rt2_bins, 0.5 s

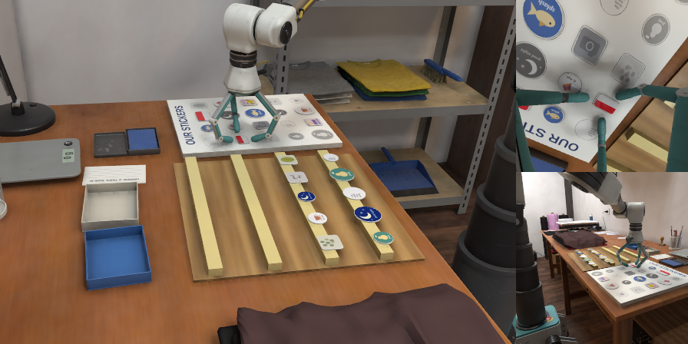R 500 -347 -2, 0 1 -100, 0 100 1, 49, tips 0 -30 167, 28 16 170, -27 15 167. Base. Camera 820 834 636, -26 -83 -50, -96 27 6

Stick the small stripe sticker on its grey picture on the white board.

0 120 143 151 128 127 137 180 128 128 128 126 126 127 128 128 128 128 128 128
